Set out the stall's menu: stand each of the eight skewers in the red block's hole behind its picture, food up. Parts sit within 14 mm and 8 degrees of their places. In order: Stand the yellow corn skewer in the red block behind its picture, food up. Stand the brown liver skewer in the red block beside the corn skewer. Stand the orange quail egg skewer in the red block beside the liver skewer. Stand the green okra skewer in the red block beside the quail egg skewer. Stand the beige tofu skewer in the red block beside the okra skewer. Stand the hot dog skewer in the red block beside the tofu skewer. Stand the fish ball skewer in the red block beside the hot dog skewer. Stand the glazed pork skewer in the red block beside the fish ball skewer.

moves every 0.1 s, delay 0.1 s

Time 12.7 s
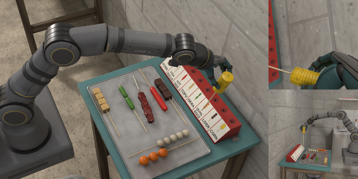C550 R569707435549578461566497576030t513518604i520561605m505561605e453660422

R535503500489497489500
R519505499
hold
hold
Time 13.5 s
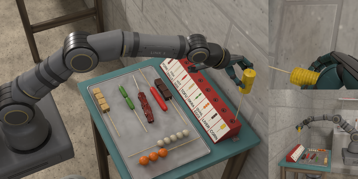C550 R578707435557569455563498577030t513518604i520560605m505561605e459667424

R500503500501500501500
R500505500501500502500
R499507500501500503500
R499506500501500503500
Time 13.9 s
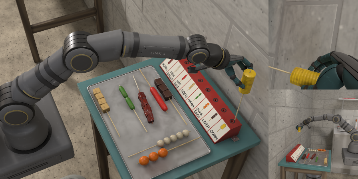C550 R578709435556570456563498577030t513518604i520560605m505561605e460667424

R499505500
R500505500
R500506500
R500506500
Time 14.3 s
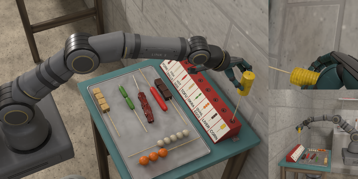C550 R578711435555571456563499577030t513518604i520560605m505561605e460668423

R500504500
hold
hold
hold
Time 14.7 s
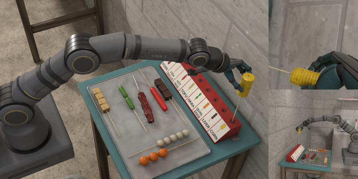C550 R578712435555571456563499577030t513518604i520560605m505561605e460668423

R500504500
R500509500
R500516500
R500519499
R500519499
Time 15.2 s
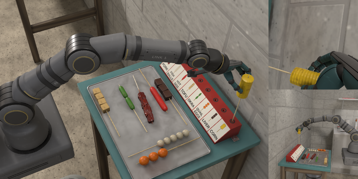C550 R578715435555571456563499577030t513518604i520560605m505561605e461669423

R500517499
R499513500
R500509500t500505500i500498500m500497499
Rt500502500i500499500m500499500
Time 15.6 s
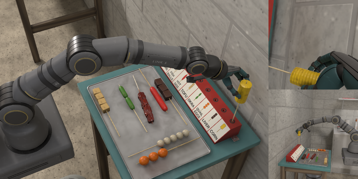C550 R578721435555571456563499577030t513517604i520560605m505561605e461669423

Rt500499500i500501500m500501500
Ri500501500m500502500
Rt500498500i500502500m500502500
Rt500498500i500503500m500503500
Rt500496500i500505500m500505500
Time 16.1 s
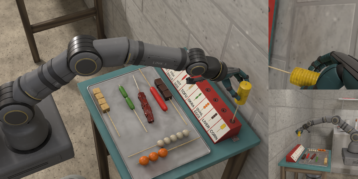C550 R578721435555571456563499577035t513515605i520563605m505563605e461670423

hold
hold
hold
hold
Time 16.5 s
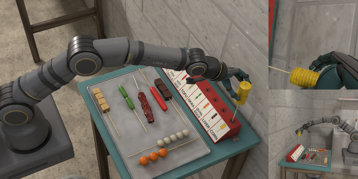C550 R578721435555571456563499577042t513512604i520566605m505567605e461670423

hold
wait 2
R494498504
R487496510501500500500
R477496519505501498500
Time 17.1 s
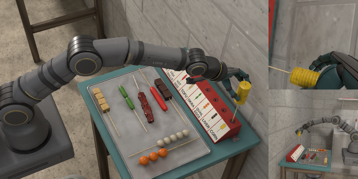C550 R577721436555571456563499577043t513512604i520567605m505567605e460668424

R470499526510501496500
R462506533518503494500
R456513539523505492500
R451520545525507493500
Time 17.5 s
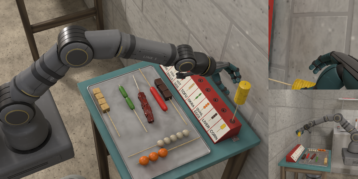C550 R568722444558573464564486575043t513512604i520567605m505567605e453660425

R447527549523508494500t500504500i500497500m500497500e478485513
R445533551517510497500i500498500m500498500e481491523
R445537549512511500500t500507499i500497499m500497499e483497530
R447539546505512503500t500501500i500499500m500499500e484503537
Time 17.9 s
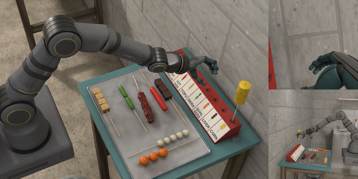C550 R549732462560577477570464562036t513516604i520564605m505565605e446656431

R449542542501513505500t500504500i500498500m500497500e486508540
R452543538496514506500t500498500i500500501m500499500e488513541
R455544532492515507500m500499500e492518539
R461543526489515508500t500498500
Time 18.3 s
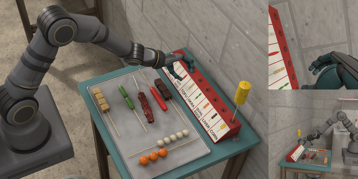C550 R535743474553580470579467552034t513517604i520563606m505563605e442660444

R466541519487515508500
R473536512489512507500
R479530506491508505500
R488519502
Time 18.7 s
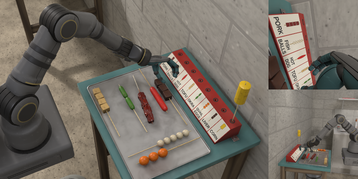C550 R524756480541578453588480543035t513516604i520564606m505563605e442667453

R494510500
hold
hold
hold
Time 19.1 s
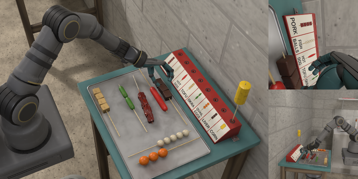C550 R521760480538577450589483542035t513516604i520564606m505563605e443668454

hold
hold
R501499499
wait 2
R502505500
R503512501
R502517501
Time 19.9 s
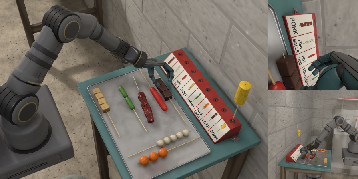C550 R522762480538577450589483542035t513516604i520564606m505563605e443669454

R502518501
R503512501
R505507502
R507502502
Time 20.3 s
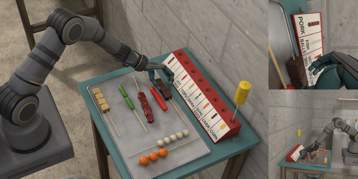C550 R523766481538577449589483542035t512516604i520564606m505563605e445673456

R507501502
R505501501
R502503500
R500505500
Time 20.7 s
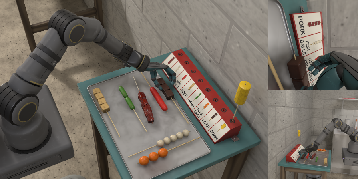C550 R524766481538577449589483542036t512515604i520564606m505563605e446674456

R500508500
R500509500
R500509499
R500506499
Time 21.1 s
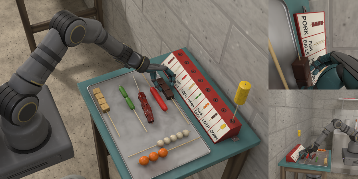C550 R524769482538577449589483542036t512515604i520564606m505563605e446676457

hold
hold
Rt500503500i500495499m500497500
Rt500505500i500493499m500495500
R500500499500501500500t501500500m500495500
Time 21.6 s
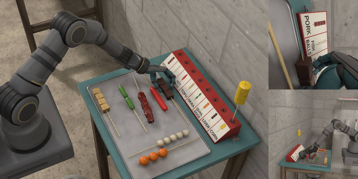C550 R524770481538577450589483542033t512516604i520561605m505562605e446676457

Rt500499500i500495500m500495500
R501500500i500496500m500495500
Ri500496500m500495500
Ri500496500m500499500
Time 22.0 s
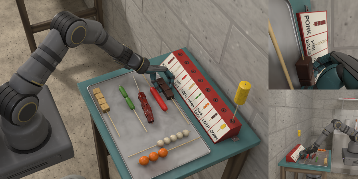C550 R524770481538577449590483541027t512515604i520554605m505556605e446677457

Ri500496500m500501500
Ri500496500
Rt501504500i499500500m500498500
Rt501508499i499499499m500496499
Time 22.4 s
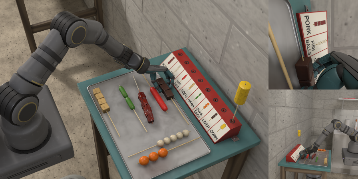C550 R524770482538577449590483541026t512515605i520552606m505555606e446677457

hold
Rt501507499i500496499m500496499
hold
hold
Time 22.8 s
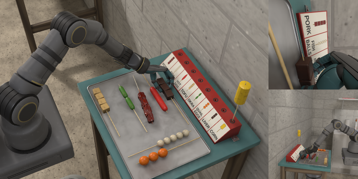C550 R524770482538577449590483541024t512516604i520552605m506554606e446677457

R501490498
R503479497501501500500
R507462493505505498500
R512450489510510495500
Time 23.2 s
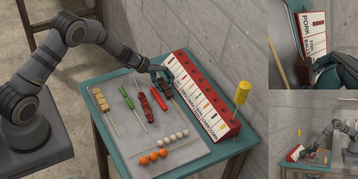C550 R525766481538577449590483540024t513516604i520552605m506554606e446673456

R517445484518519490500
R520446480524526487500
R522448477528530484500
R524449476530532482500
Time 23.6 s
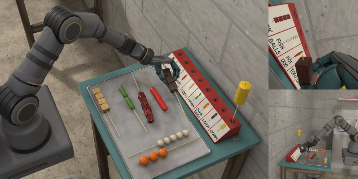C550 R530748476537584459593465511024t513516604i520552605m506554606e444666450

R526450472531532481500
R528451470531531481500
R530452468531530481500
R532454467532529481500
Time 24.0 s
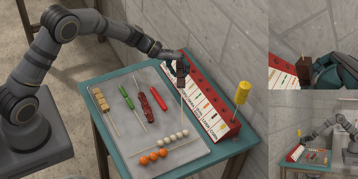C550 R539732468543587475580451466024t513516604i520552605m506554606e444662446

R534457465532529480500
R536459464533529480500
R537464465533528480500
R538468467534527480500
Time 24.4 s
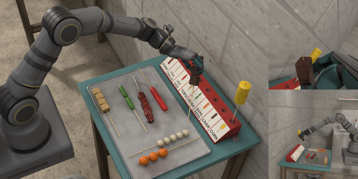C550 R551719457556582490552456426024t513516604i520552605m506554606e447662443

R539473469534526480500
R539479471535525480500t499507499i499497499
R538486476532522482500
R536492481528518485500
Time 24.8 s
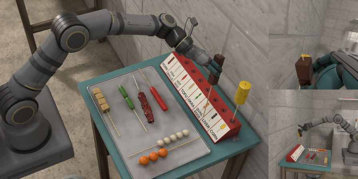C550 R562712449570571500523477405024t512516604i520552605m506554606e454667440

R530497488519512490500
R523500492511507494500
R513501496505503497500
R506501499
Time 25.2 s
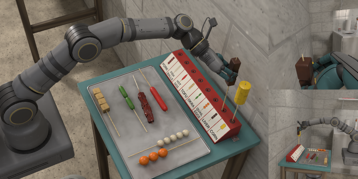C550 R572710445578562504508497400024t512516604i520551605m506554606e460675439

hold
hold
R500499499500499500500
hold
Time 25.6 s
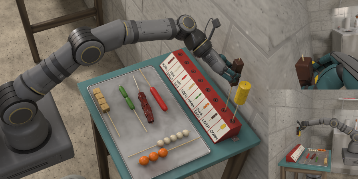C550 R573711445579562505508497400024t512516604i520551605m506554606e460676439

R500499499
hold
R499502500
R499506499502500501500
R498509499
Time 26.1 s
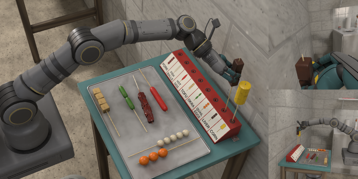C550 R572711445578562505509498400024t512516604i520551605m506554606e460675439

R499511498
R499510499t502507499
R500506499501500500500
hold
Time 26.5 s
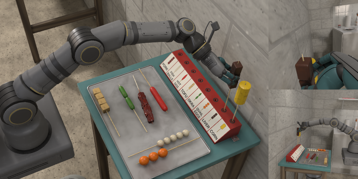C550 R572714445578562506509499400024t512516604i520552605m506554606e460675438

hold
hold
R500504500
R500509500
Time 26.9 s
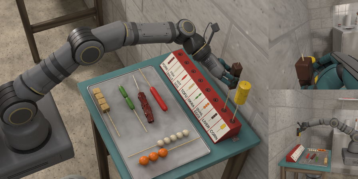C550 R572715445578562507508500400024t512516604i520552605m506554606e460675438

R500516500
R500519499e501506506
R500519499
R500517499
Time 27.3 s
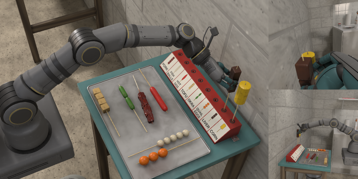C550 R572720445578562507508500400024t512516604i520552605m506554606e460677440

R500513500
R500508500t500505499i500498499m500498499
R500504500t500502500i500499500m500499500
Rt500499500i500501500m500501500
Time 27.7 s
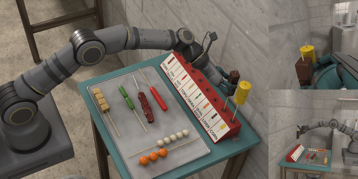C550 R572724445578562507508500400024t512516604i520552605m506554606e461678440

Rt500499500i500501500m500501500
Rt500498500i500502500m500502500
Rt500498500i500503500m500503500
Rt500495500i500507500m500507500
Rt500498500i500509500m500507500
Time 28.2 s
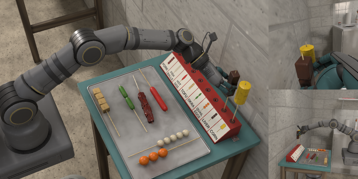C550 R572724445578562507509500400032t512513605i520556605m506558606e461678440

Rt500501500
Rt500504500
hold
hold
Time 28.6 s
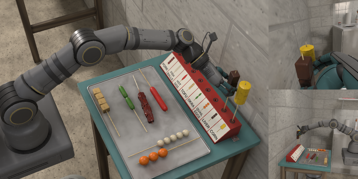C550 R572724445578562507509500400036t512515605i520563605m506563606e461678440

R495498498
R489497497
R479498492499500500500
R471500488498498500500
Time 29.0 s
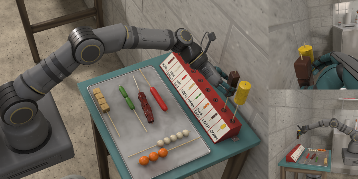C550 R568724444578562506509500400035t512515605i520563605m506563606e459675440

R464504482495495500500
R461508478492491500500
R458514473489488501500
R455519469488486501500t500499500i500502500m500501499
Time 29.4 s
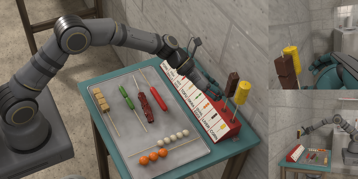C550 R558725438578562508517492402035t512515605i520563605m506563606e449663440

R451524463489486502500
R447529459491486503500i500501500
R445534456494487504500m500501500
R443538455498489505500
